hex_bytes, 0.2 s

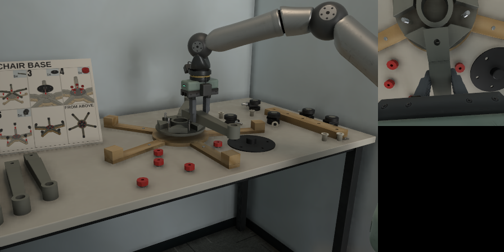R 35 324 1122, 0 100 -1, 86 0 51, 35. Camera 427, 0 30 95, 100 -1 0

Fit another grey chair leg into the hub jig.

7F67F68167FA7ED7FEFFD
